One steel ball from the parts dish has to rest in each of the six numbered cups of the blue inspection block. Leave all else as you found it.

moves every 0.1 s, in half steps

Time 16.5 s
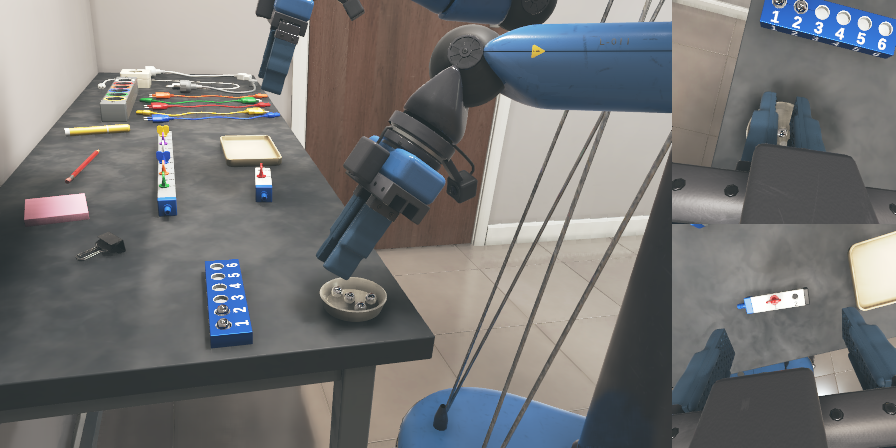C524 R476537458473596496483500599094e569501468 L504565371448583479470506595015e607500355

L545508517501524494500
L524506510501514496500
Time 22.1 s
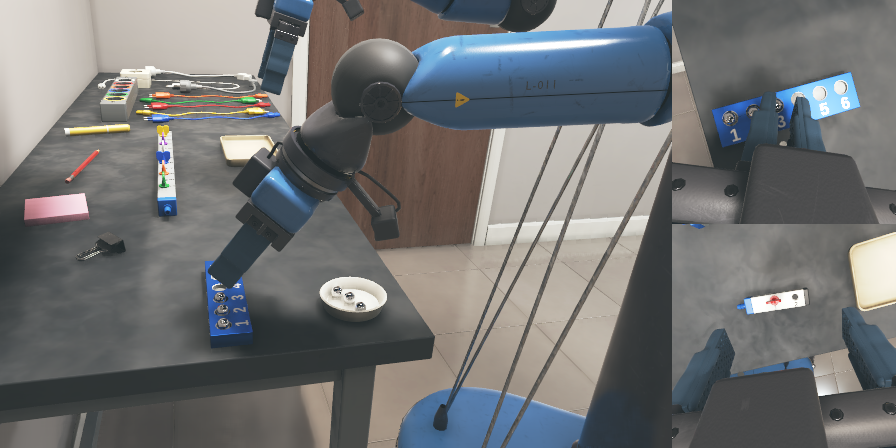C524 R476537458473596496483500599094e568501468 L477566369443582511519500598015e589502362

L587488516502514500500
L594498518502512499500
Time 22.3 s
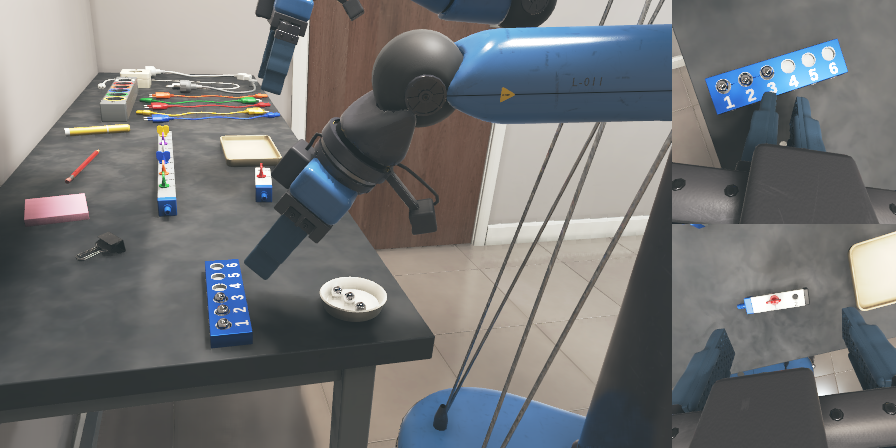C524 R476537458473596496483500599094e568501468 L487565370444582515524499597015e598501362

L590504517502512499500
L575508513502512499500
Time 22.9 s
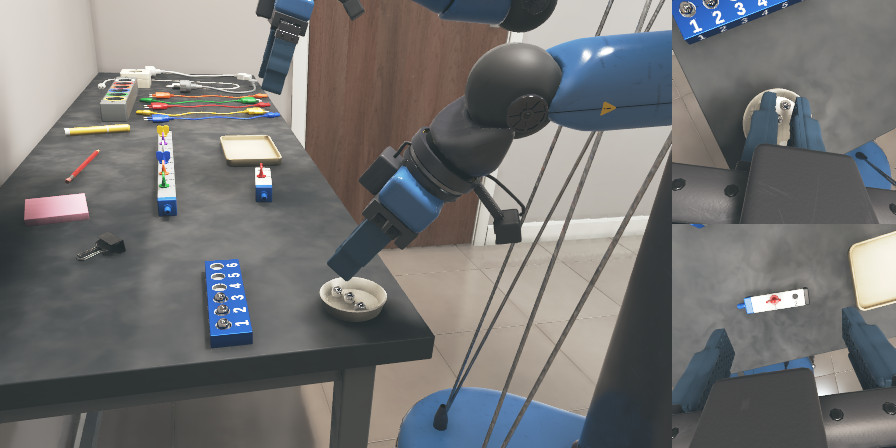C524 R476537458473596496483500599094e569501468 L505566373446582521533497594015e613498362

hold
L500516498502500499500
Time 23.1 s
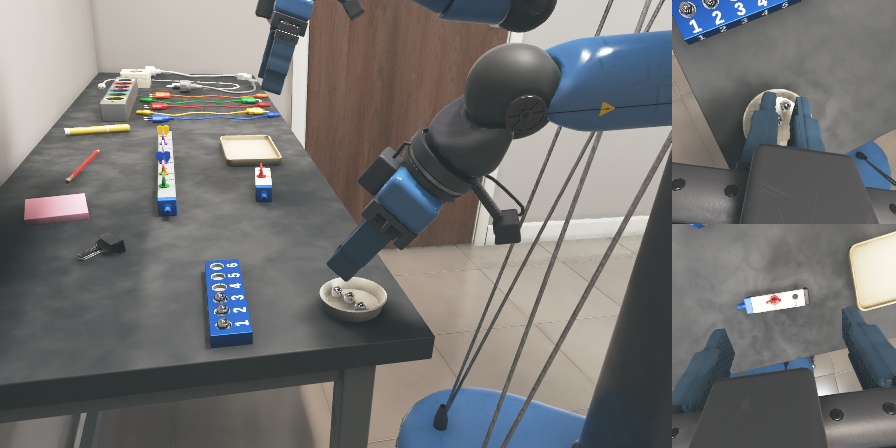C524 R476537458473596496483500599094e568501468 L504566373446582521533497594015e613498362

L501530496
L500530498502500499500
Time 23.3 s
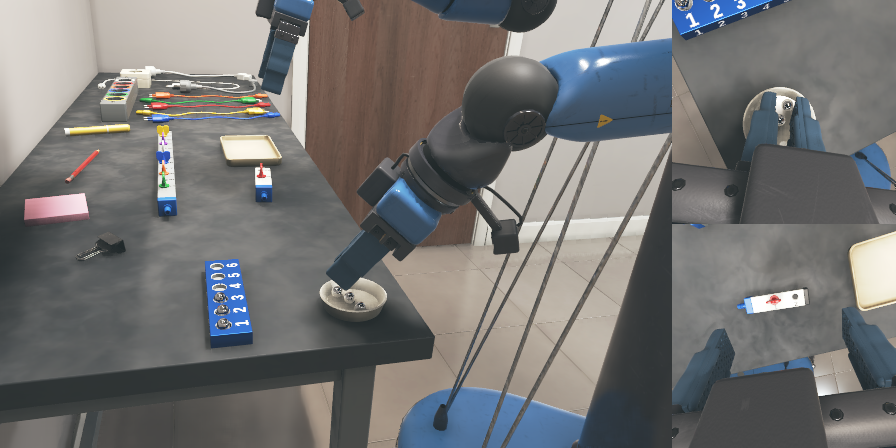C524 R476537458473596496483500599094e568501468 L505570373447582522533496594015e612499363

L500524500
L500516502
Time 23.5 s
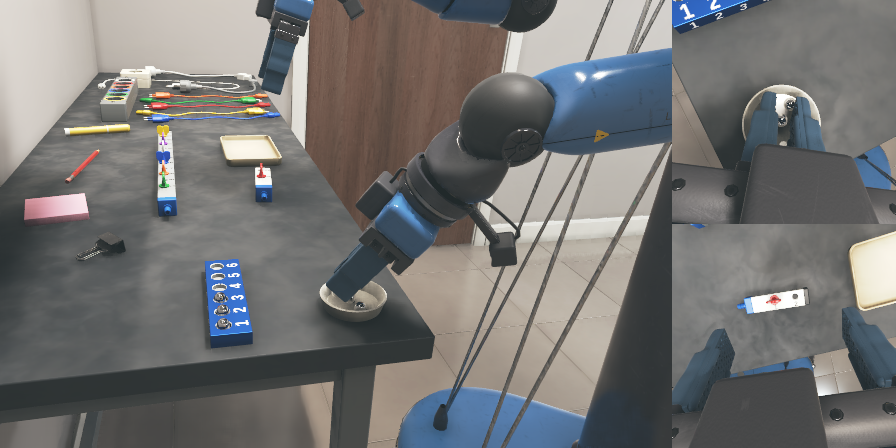C524 R476537458473596496483500599094e569501468 L504573373447582523533495594015e611499363

L501512502
hold
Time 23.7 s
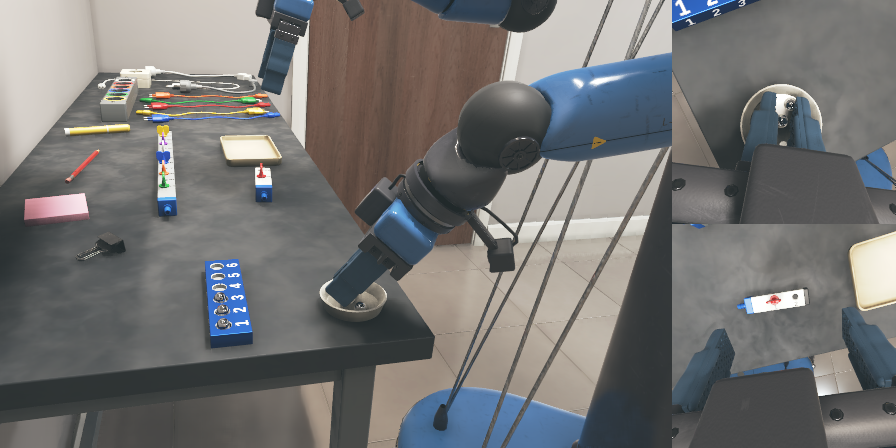C524 R476537458473596496483500599094e569501468 L505574373447582523533495594015e611499363

hold
L500500500500500500496
hold
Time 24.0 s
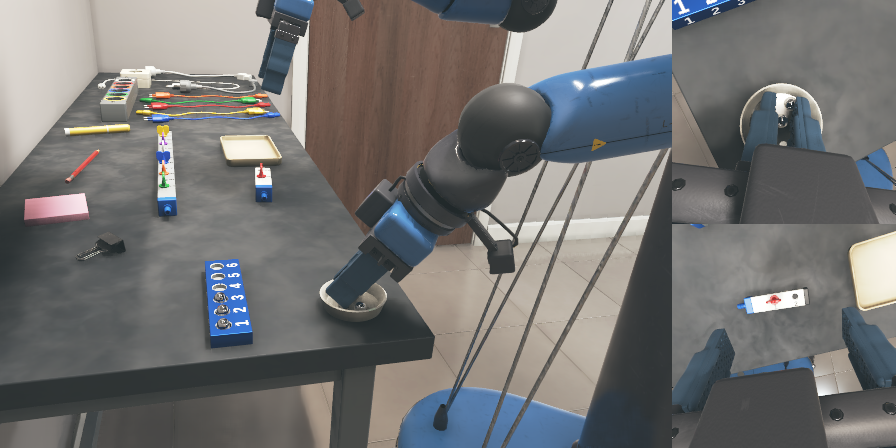C524 R476537458473596496483500599094e569501468 L505574373447582523533495594015e611499363

hold
hold
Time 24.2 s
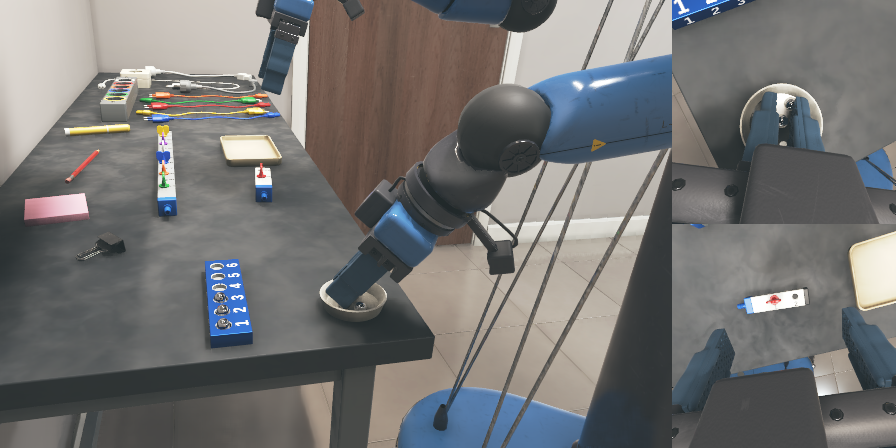C524 R476537458473596496483500599094e569501468 L505574373447582523533495594012e611499363

L500498500500500500497
hold
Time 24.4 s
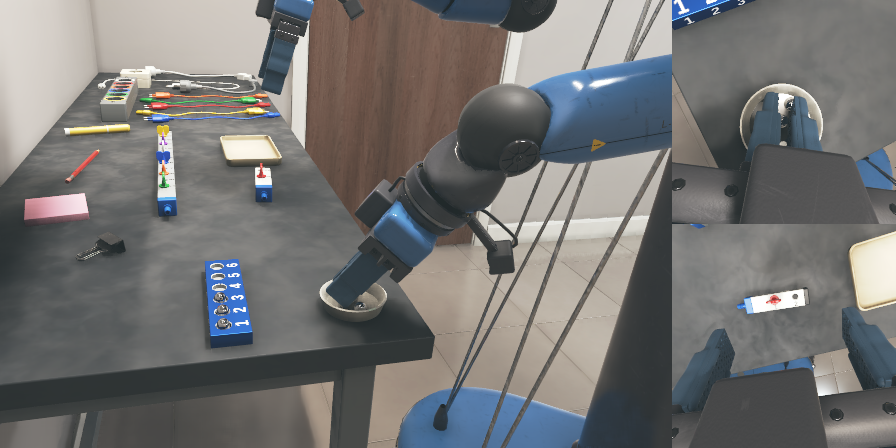C524 R476537458473596496483500599094e569501468 L505574373447582523533495594011e611499363

hold
hold
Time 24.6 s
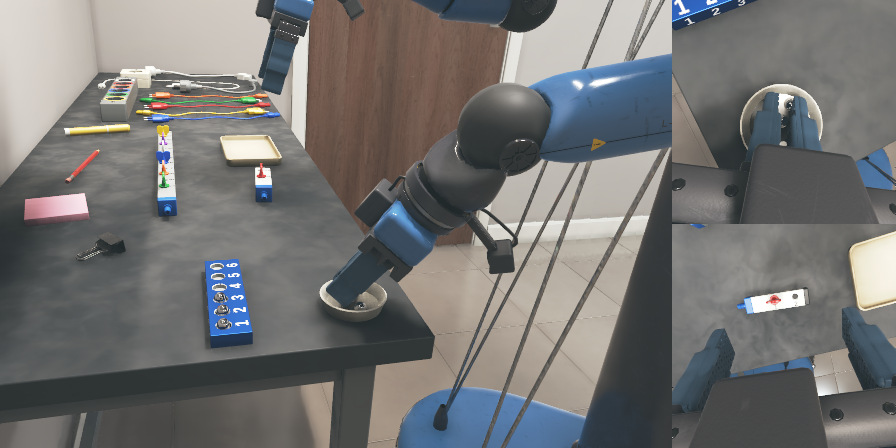C524 R476537458473596496483500599094e569501468 L505574373447582523533495594011e611499363

L500488498
L497472497
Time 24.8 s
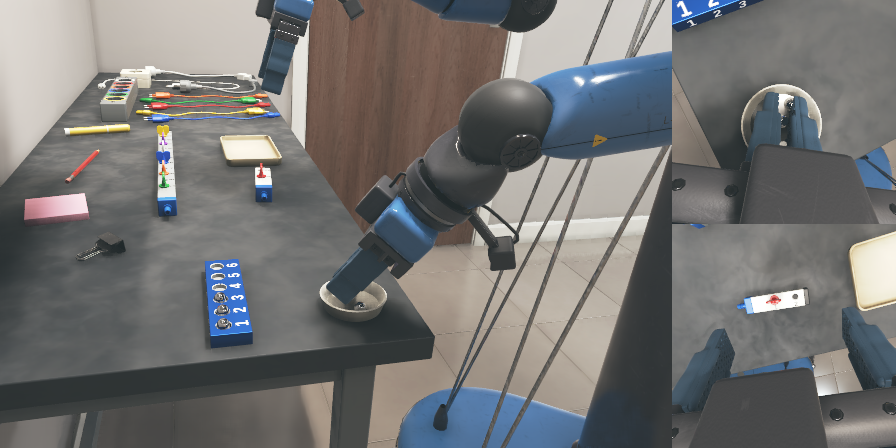C524 R476537458473596496483500599094e569501468 L505572373447582523533495594011e611499363

L476464498500500502500
L451464501498500501500
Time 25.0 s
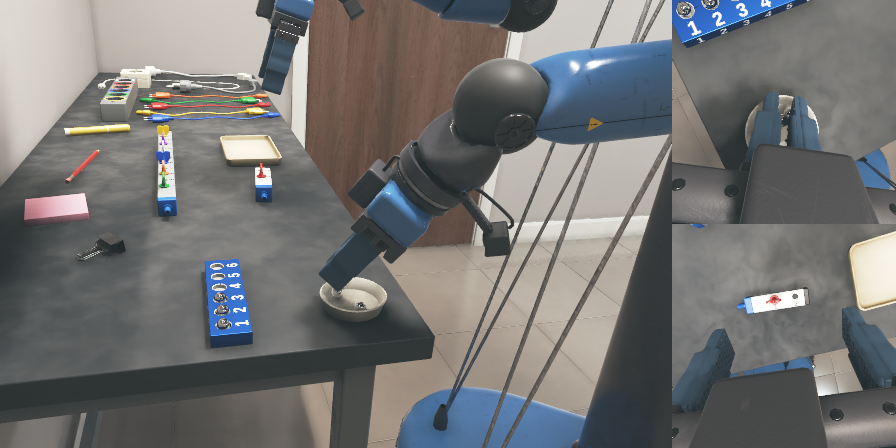C524 R476537458473596496483500599094e569501468 L501568373447582523533495594011e610499363

L424472501498500501500
L407484501498500501500
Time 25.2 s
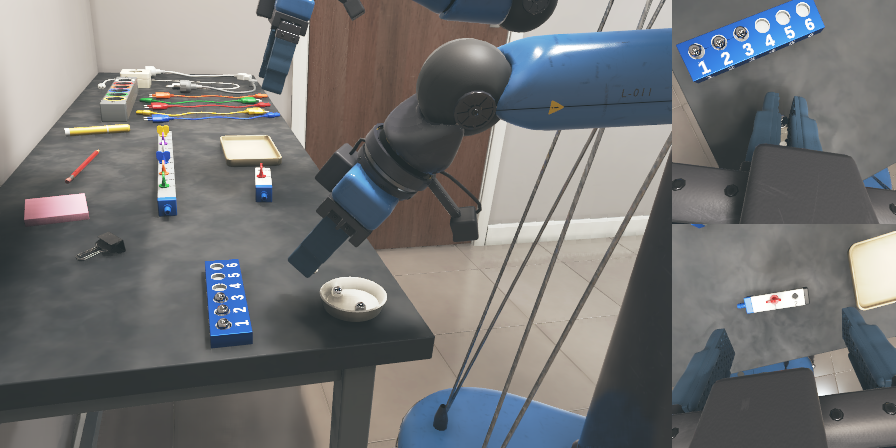C524 R476537458473596496483500599094e569501468 L492566373446581522533497594011e604500362

L401496502496500501500
L405504502496500501500
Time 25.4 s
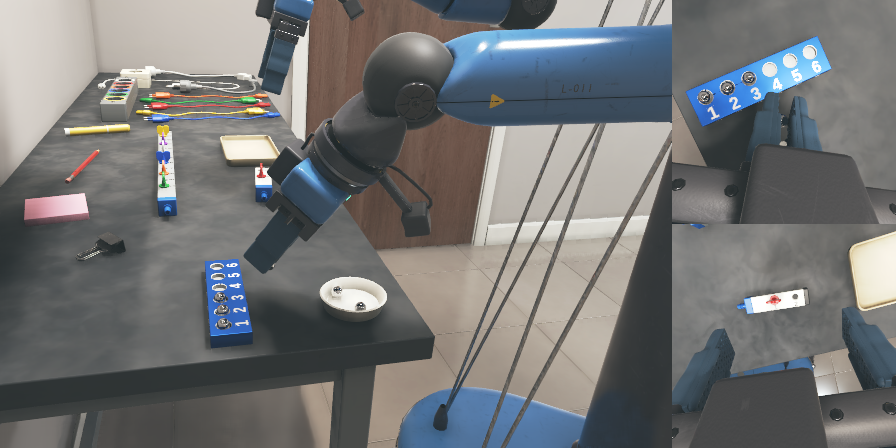C524 R476537458473596496483500599094e569501468 L481566374446582520533498594011e594502362

L422508500497500503500
L445508499497500503500
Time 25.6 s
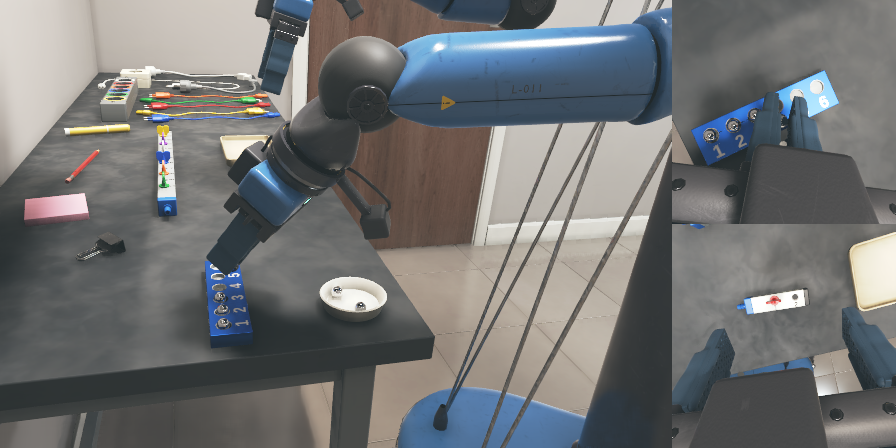C524 R476537458473596496483500599094e568501468 L473567374445581520533500594011e585502362

L471504499
L492500500
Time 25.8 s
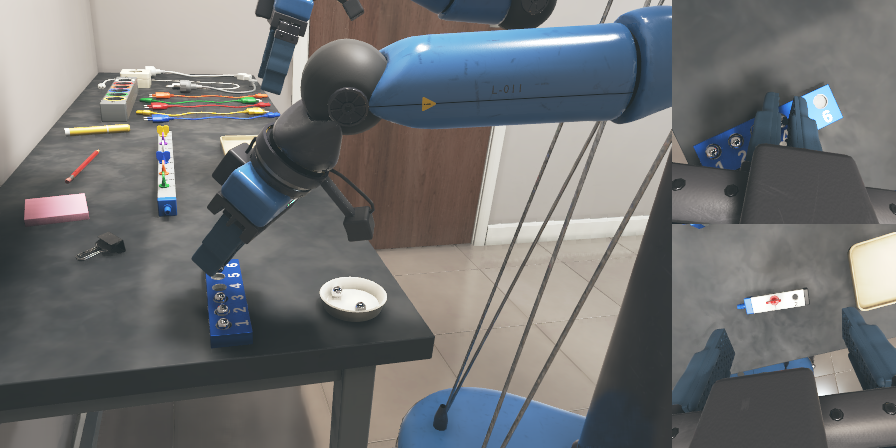C524 R476537458473596496483500599094e569501468 L470567374445581519533500594011e581501362

hold
hold
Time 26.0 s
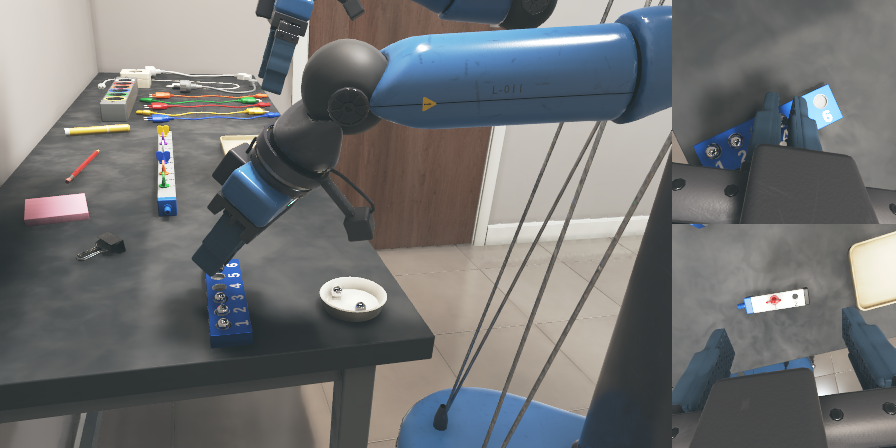C524 R476537458473596496483500599094e569501468 L471567374445581519533500594011e581501362

L500512500
L500522500
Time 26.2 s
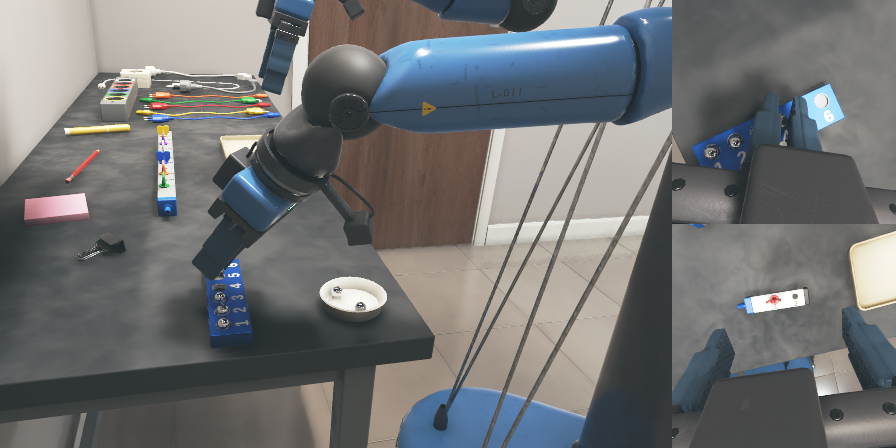C524 R476537458473596496483500599094e569501468 L471569374445581519533500594011e581501362

L500522500
L500514500500500500504
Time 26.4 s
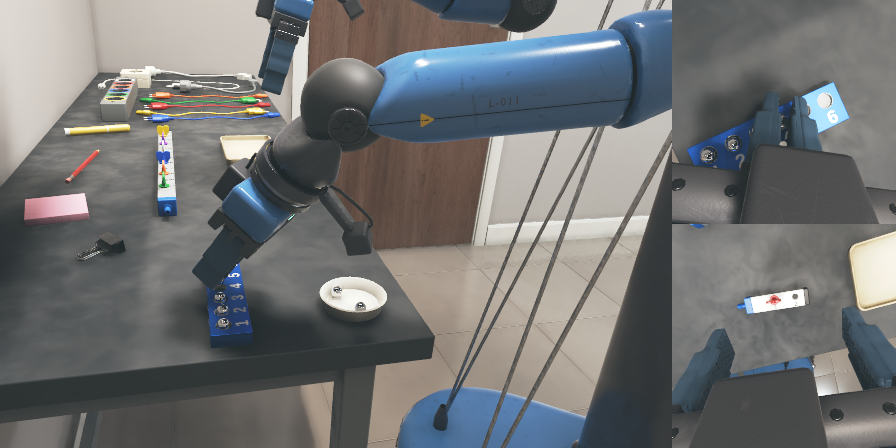C524 R476537458473596496483500599094e569501468 L470571374445581519533500594011e580501362

L502506500
L502502500
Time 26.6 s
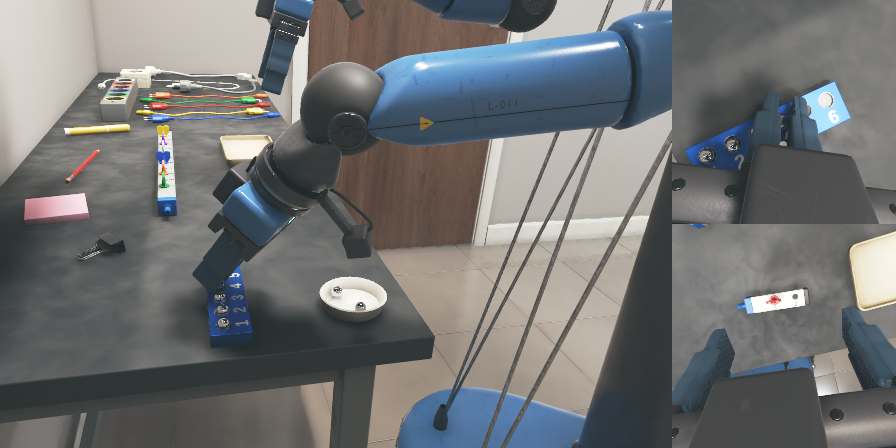C524 R476537458473596496483500599094e569501468 L471572374445581519533500594012e580501362

hold
hold
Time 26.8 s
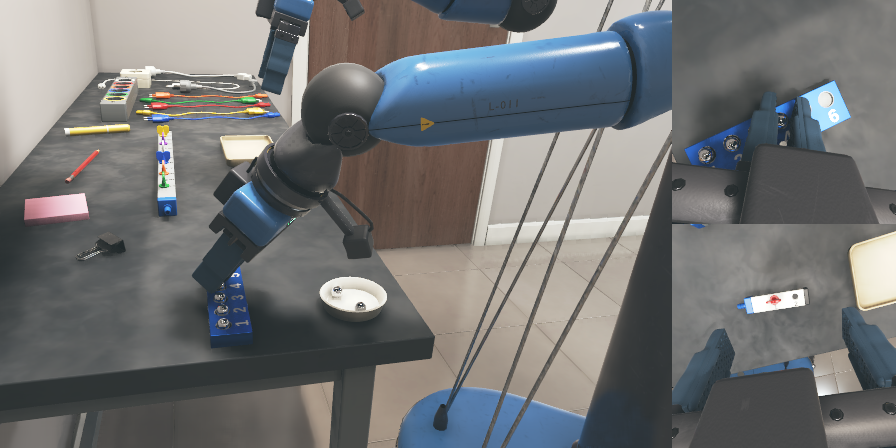C524 R476537458473596496483500599094e569501468 L471572374445581519533500594015e580501362

hold
L500488500
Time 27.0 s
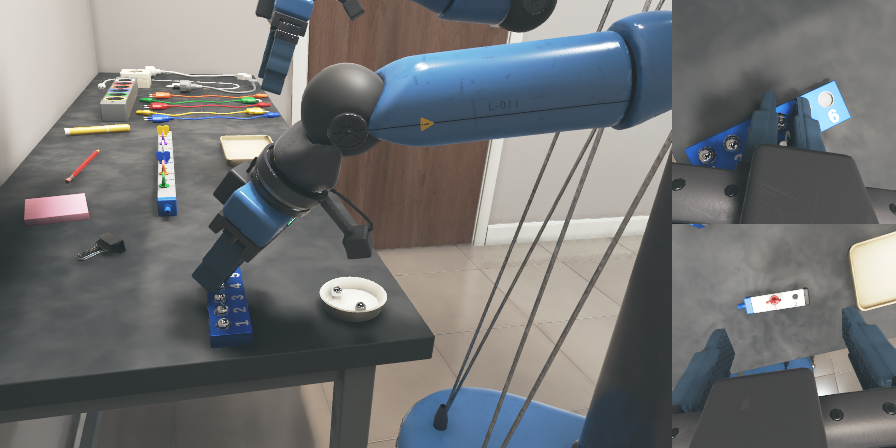C524 R476537458473596496483500599094e569501468 L471572374445581519533500594015e580501362

L504478499
L527472500502504500500
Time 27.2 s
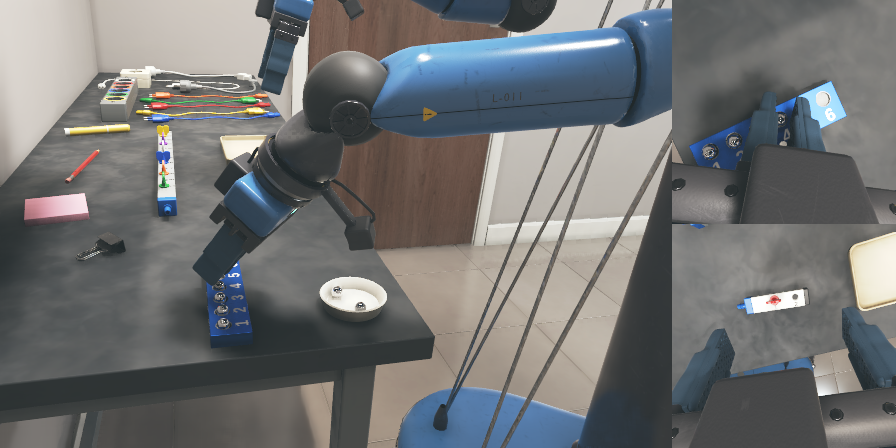C524 R476537458473596496483500599094e569501468 L472569374445581519533500594015e581501362

L551470502503508503500
L578478502503512503500
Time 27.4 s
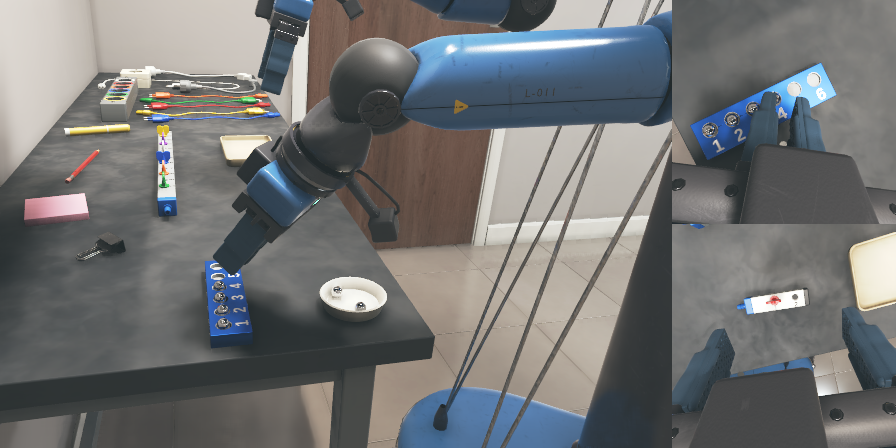C524 R476537458473596496483500599094e568501468 L478566374445580523537499593015e587502362

L594488503503512503500
L598498502503512503500
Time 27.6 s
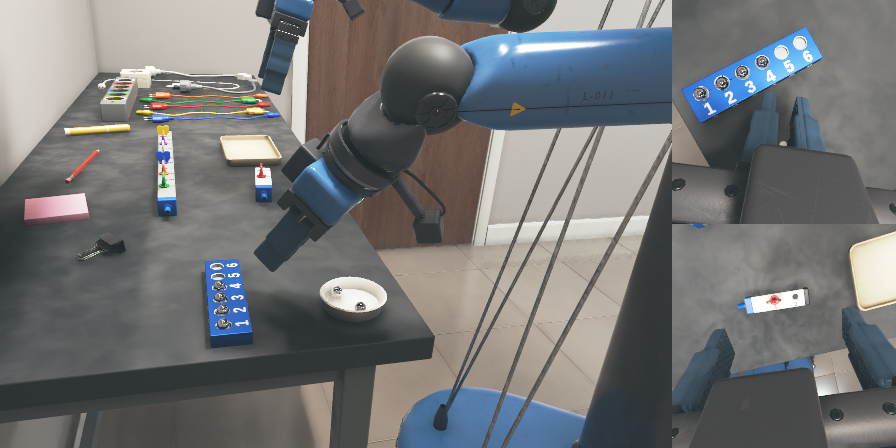C524 R476537458473596496483500599094e568501468 L489565374445579526541498591015e597501362

L594504501503512503500
L580506502503512503500
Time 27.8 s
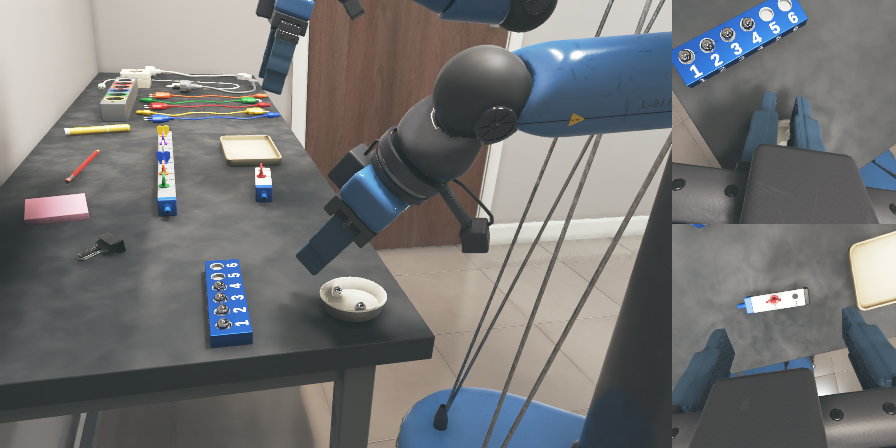C524 R476537458473596496483500599094e569501468 L499565374446579529545498589015e606500363

L557508503503510503500
L531506501
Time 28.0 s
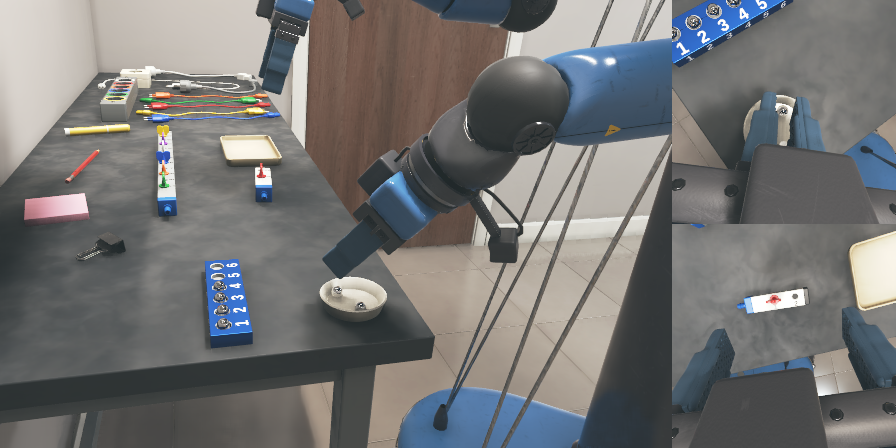C524 R476537458473596496483500599094e569501468 L504566374446578532548497588015e612499365

L510502500502502500500
L500500500
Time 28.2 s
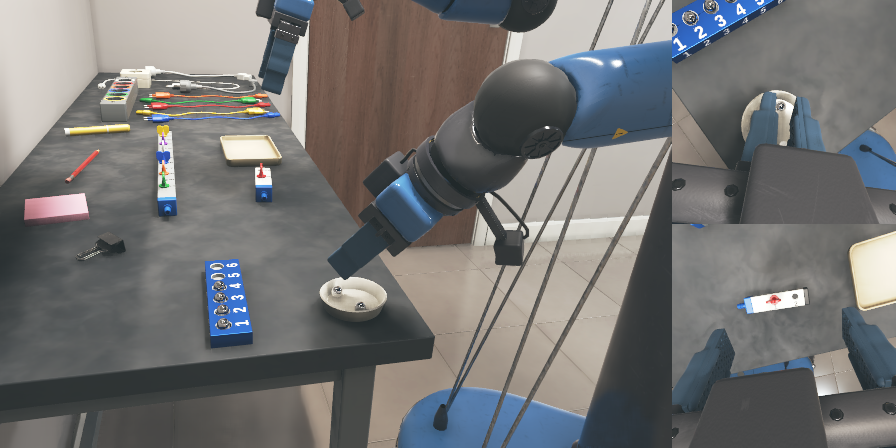C524 R476537458473596496483500599094e569501468 L505566374446577533549497587015e613498365

hold
L500502502501500502500
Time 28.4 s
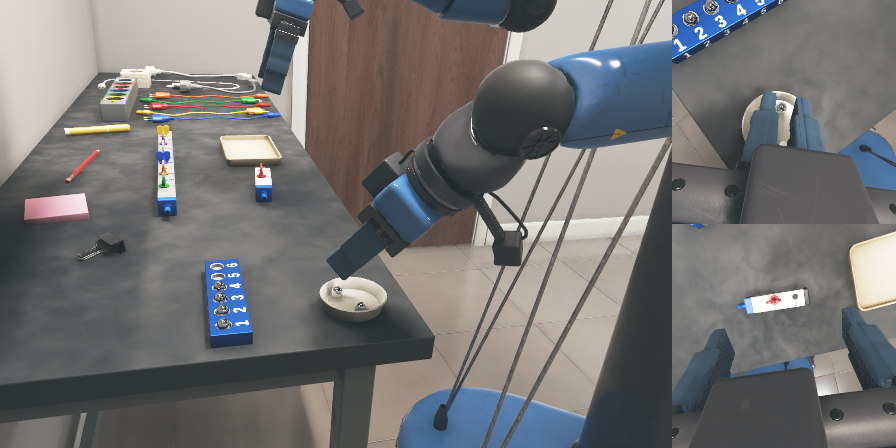C524 R476537458473596496483500599094e568501468 L505566374446577533549497587015e613498365

L495506505508500510500
L488510507514500520500
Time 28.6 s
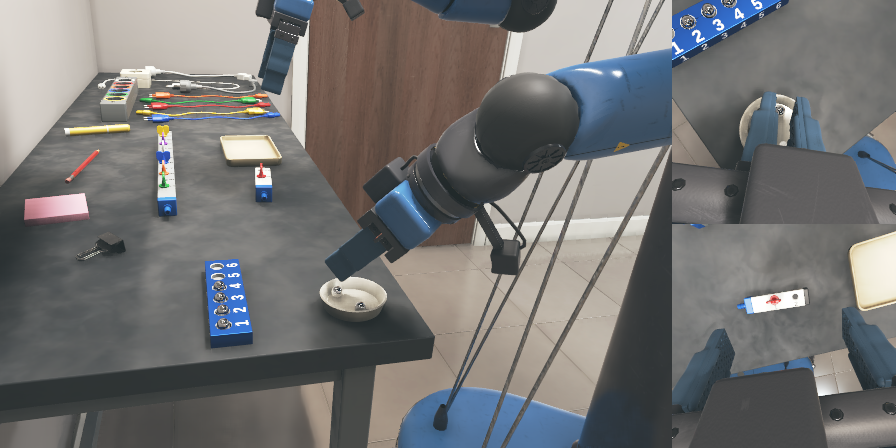C524 R476537458473596496483500599094e568501468 L504567375442573536549496587015e613498366

L486512507516500526500
L488516506516498526500
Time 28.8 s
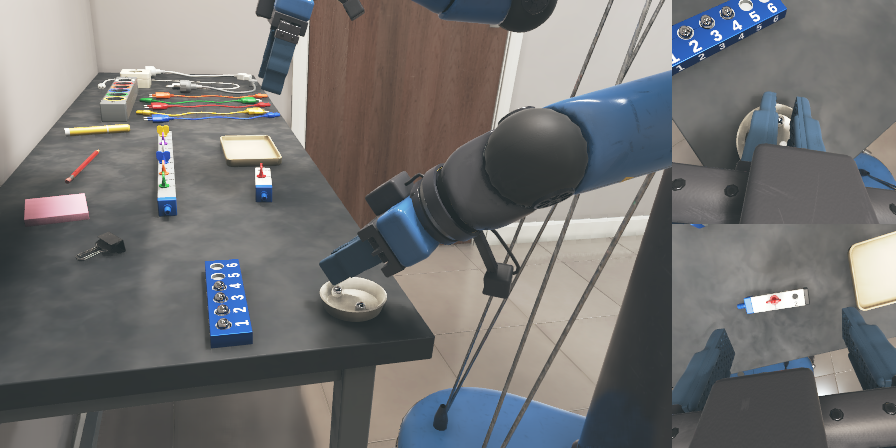C524 R476537458473596496483500599094e569501468 L502569376435564540549495587015e612498367

L493518503510498517500
L500520500
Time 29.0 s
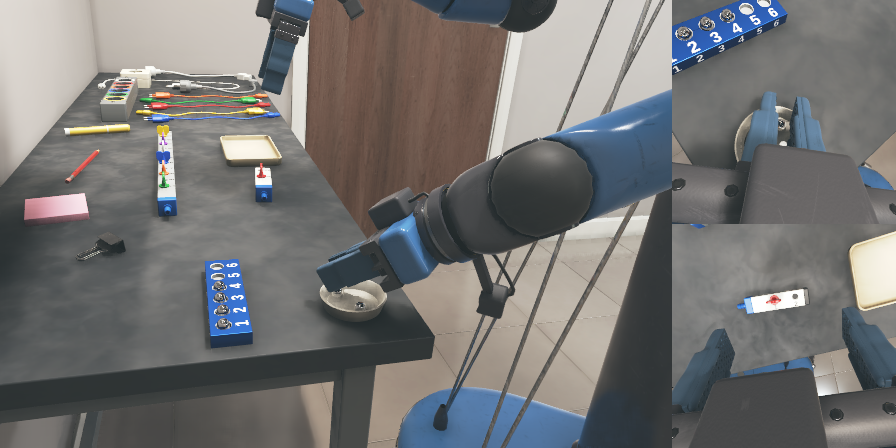C524 R476537458473596496483500599094e569501468 L502571376432560542549495587015e611499367

L502516500
L500512500
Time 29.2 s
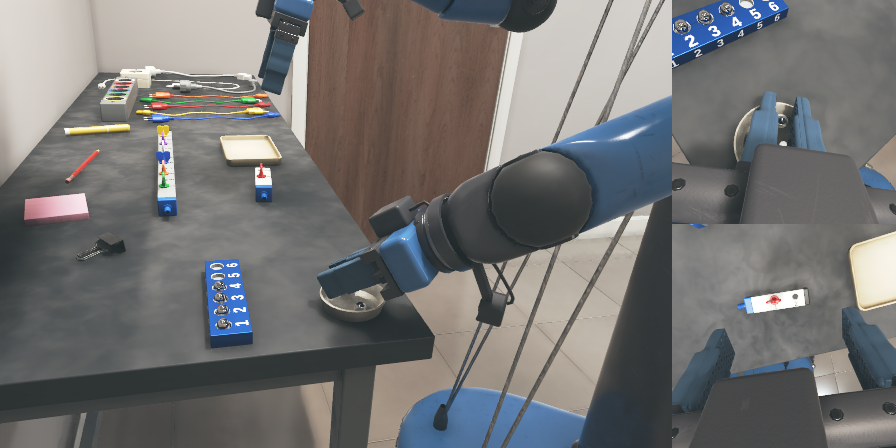C524 R476537458473596496483500599094e569501468 L502573376432560542549495587015e611499367

L500506500
hold
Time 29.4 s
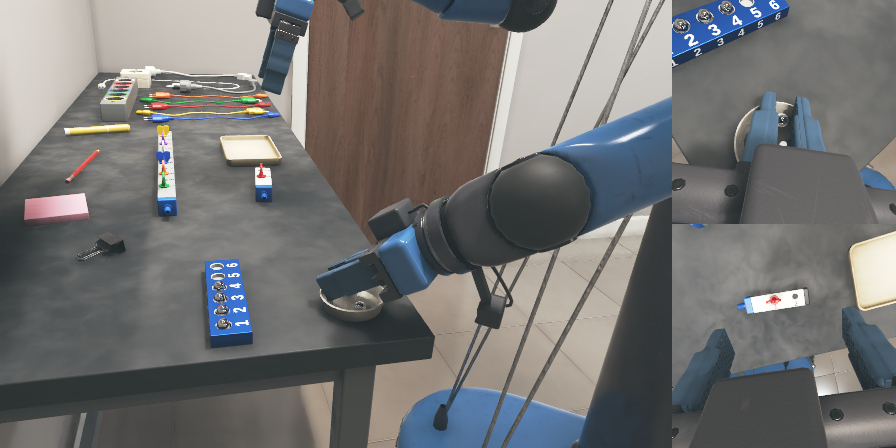C524 R476537458473596496483500599094e569501468 L502573376432560542549495587015e610499367

hold
L500500500500500500496
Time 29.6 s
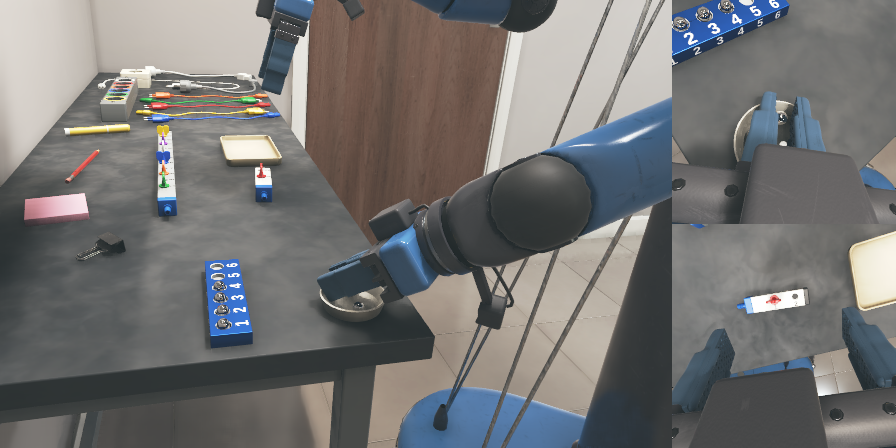C524 R476537458473596496483500599094e569501468 L502573376432560542549495587015e610499367

hold
hold
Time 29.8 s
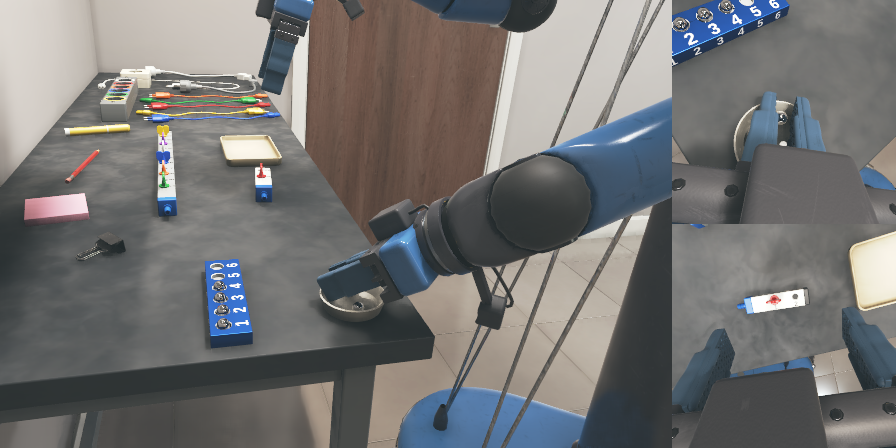C524 R476537458473596496483500599094e569501468 L502573376432560542549495587014e610499367

hold
L500500500500500500497
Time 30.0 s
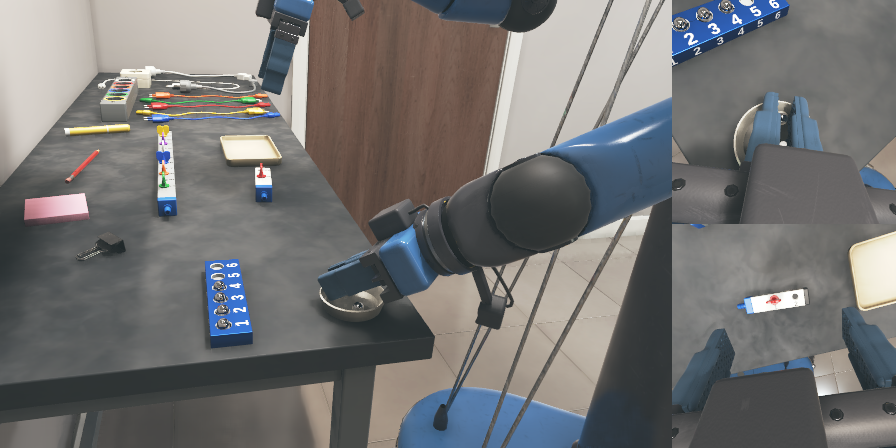C524 R476537458473596496483500599094e569501468 L502573376432560542549495587011e610499367

hold
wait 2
L500486500
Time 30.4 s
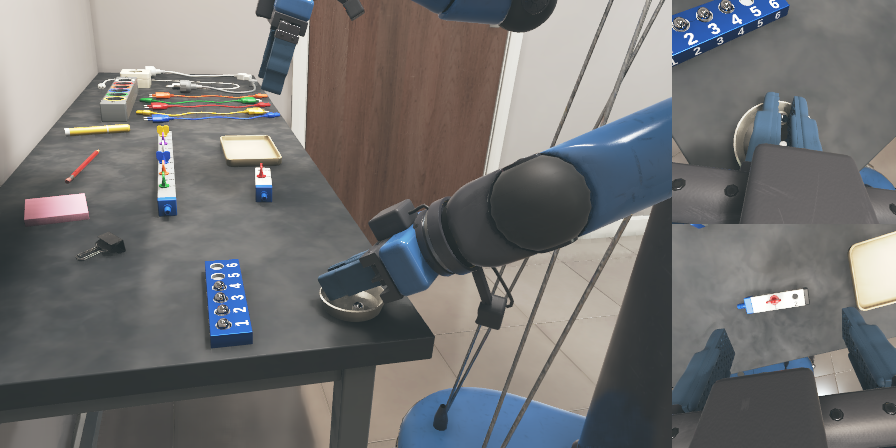C524 R476537458473596496483500599094e569501468 L502573376432560542549495587011e610499367

L496472499499500498500
L477466501495504495500
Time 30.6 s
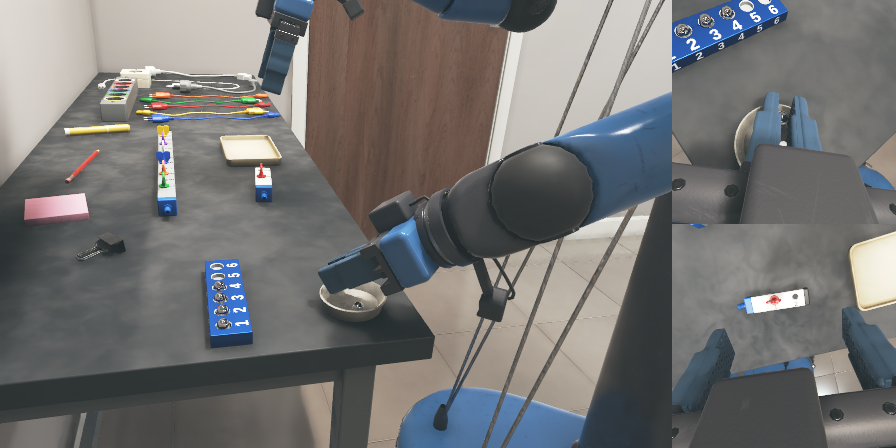C524 R476537458473596496483500599094e569501468 L502570376432561542549495587011e611499367

L454464506490508489500
L428474508487512487500
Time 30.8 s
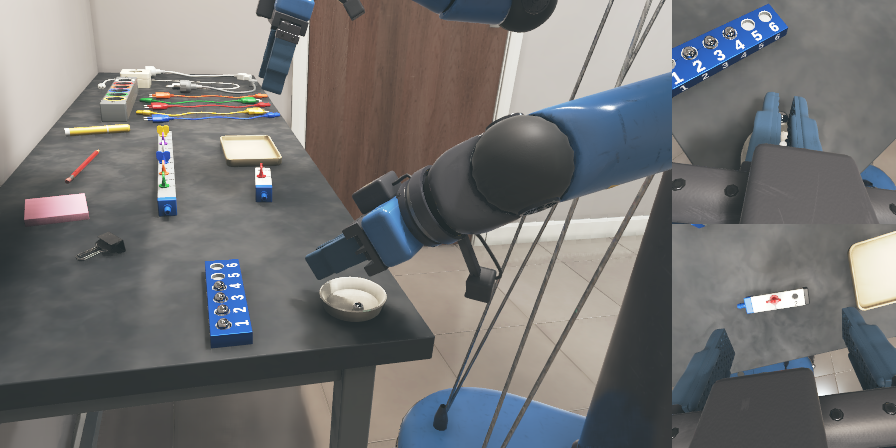C524 R476537458473596496483500599094e569501468 L497566376436564541551496586011e608500365

L411488510485514484500
L405498511485514484500
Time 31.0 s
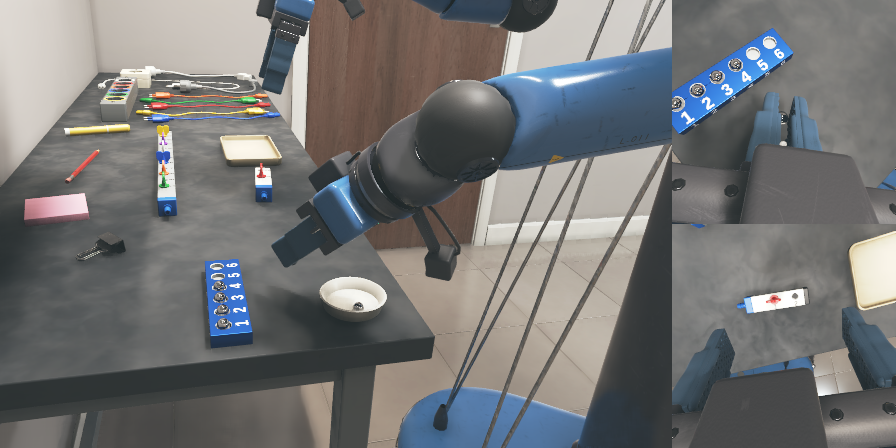C524 R476537458473596496483500599094e569501468 L487565378441570541556498583011e598501363

L409504510485512484500
L426510509485512484500
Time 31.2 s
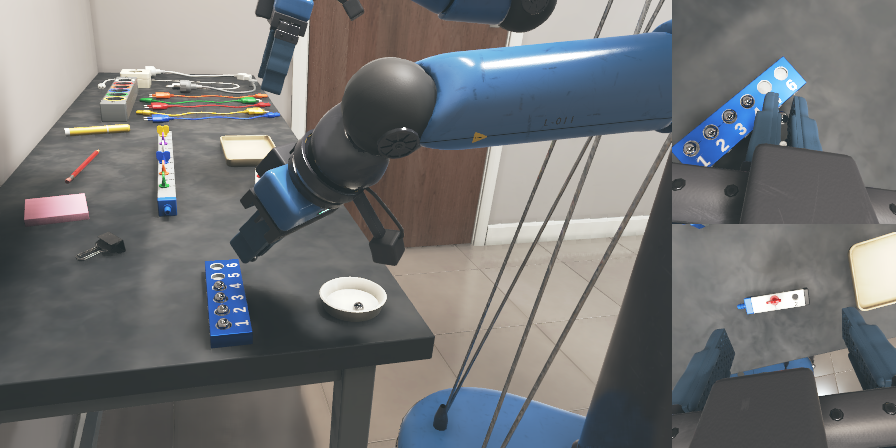C524 R476537458473596496483500599094e569501468 L477566379448576539559499580011e585502362

L447510506487510487500
L473506502494506492500
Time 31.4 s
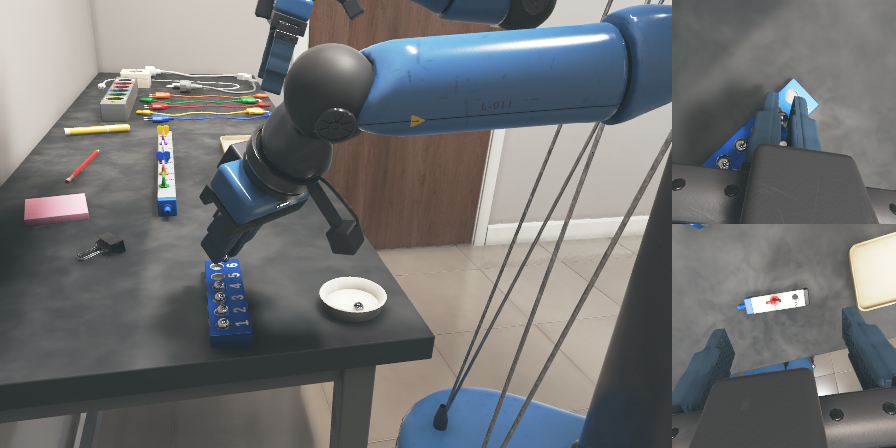C524 R476537458473596496483500599094e568501468 L471567380453580537563500578011e576501361

hold
hold
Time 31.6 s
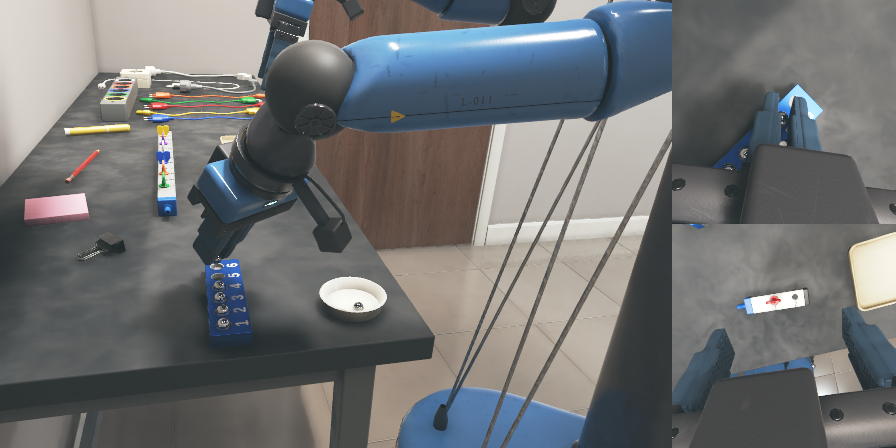C524 R476537458473596496483500599094e569501468 L470567380455581537563500577011e574501361

L502498500
hold
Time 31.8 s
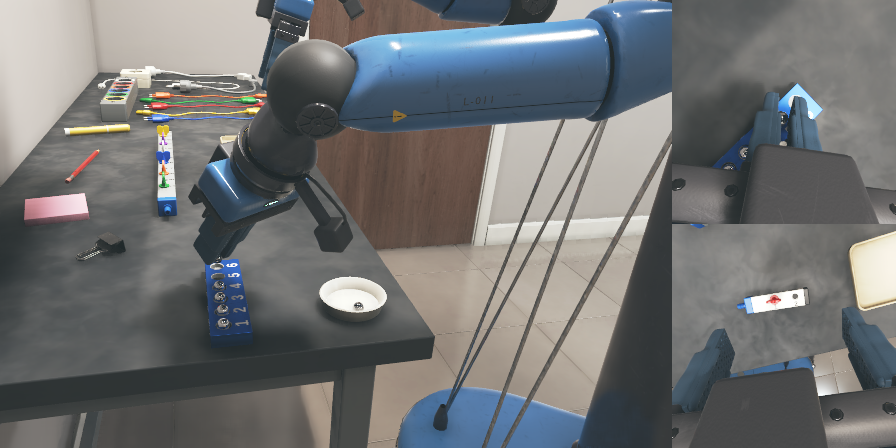C524 R476537458473596496483500599094e569501468 L470567380455581537563500577011e574501361

hold
L500512500
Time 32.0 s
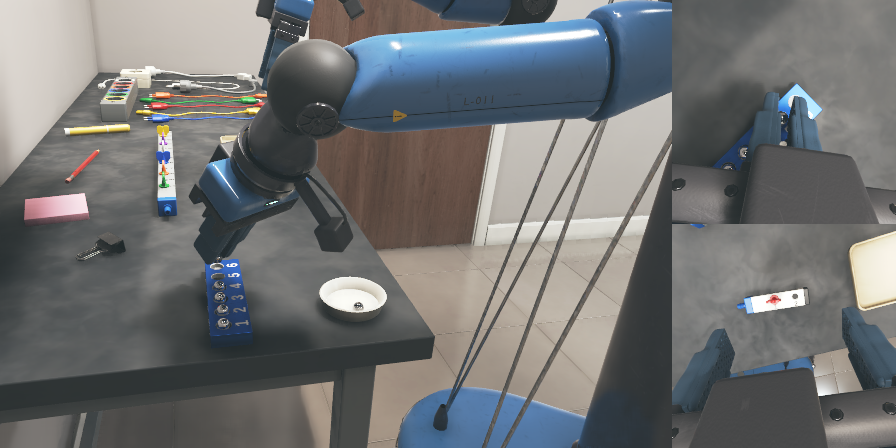C524 R476537458473596496483500599094e569501468 L470567380455581537563500577011e574501361

L500524500
L500522500
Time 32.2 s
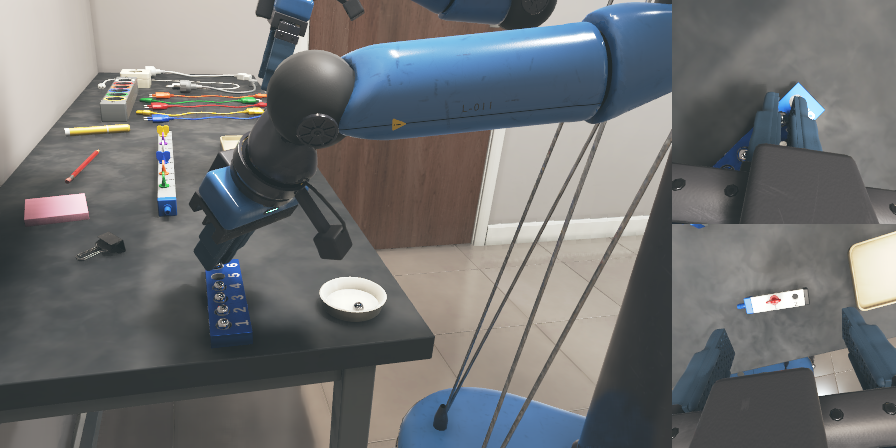C524 R476537458473596496483500599094e569501468 L470570380455581537563500577011e573500361

L500514500500500500504
L502506500
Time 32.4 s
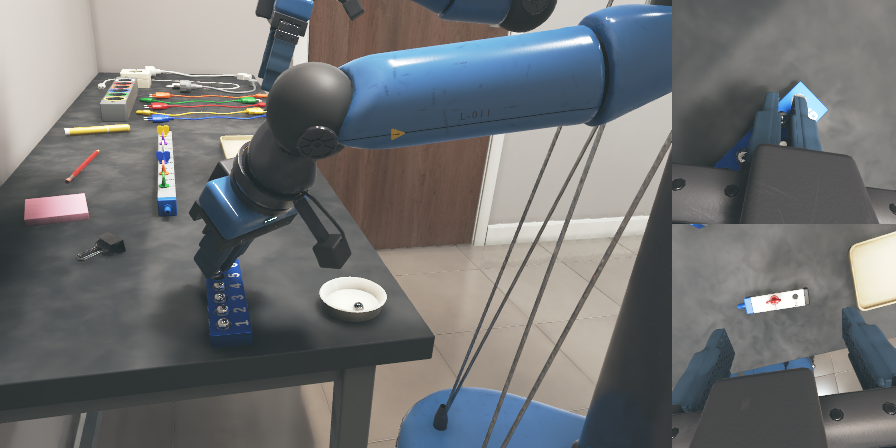C524 R476537458473596496483500599094e569501468 L470571380455581537563500577011e573500361

L502502500
hold
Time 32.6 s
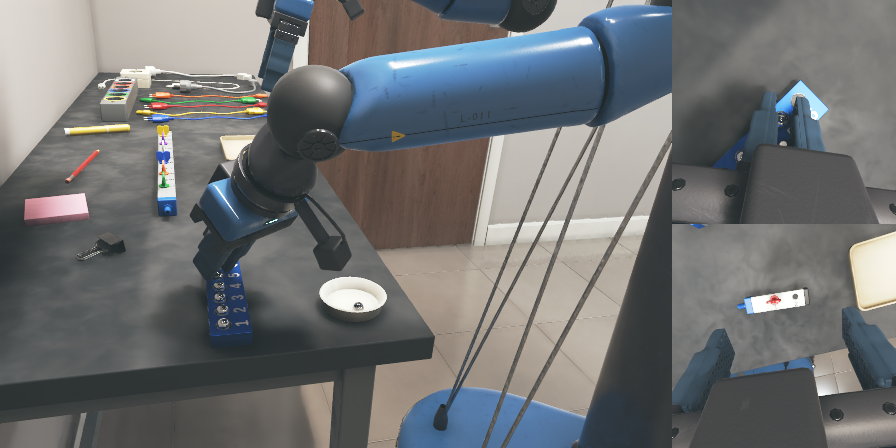C524 R476537458473596496483500599094e568501468 L470572380455581537563500577015e573500361

hold
hold
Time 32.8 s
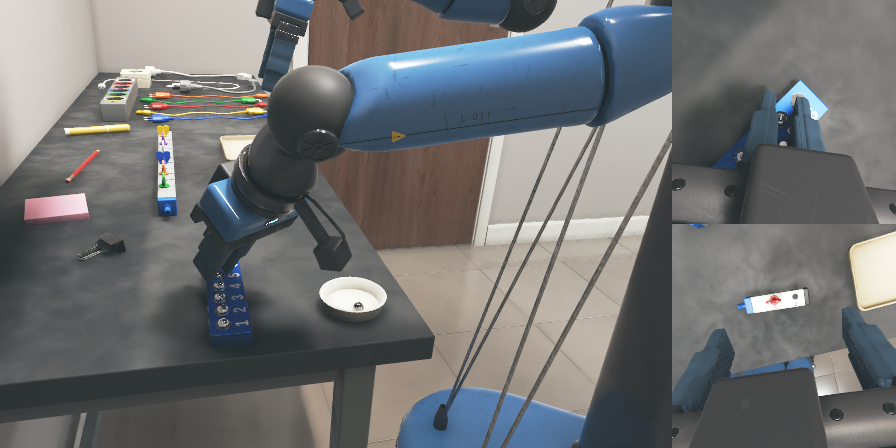C524 R476537458473596496483500599094e569501468 L470572380455581537563500577015e573500361

L500488500
L504478499
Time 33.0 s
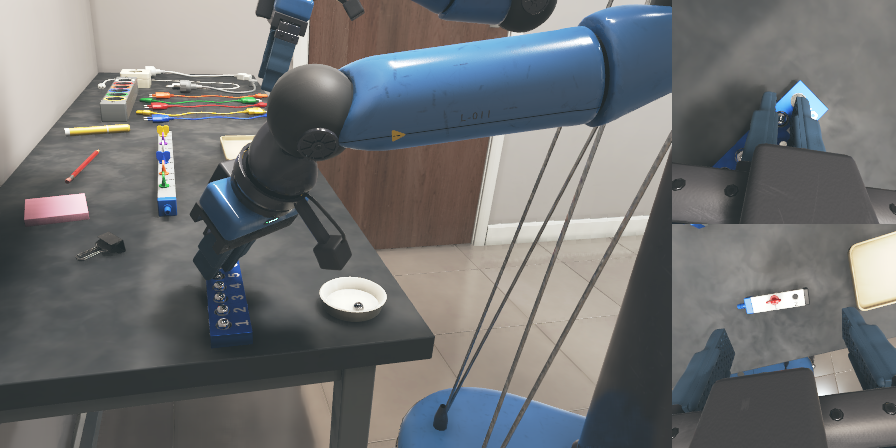C524 R476537458473596496483500599094e569501468 L470571380455581537563500577015e573500361

L530472493498508500500
L560470487494516501500
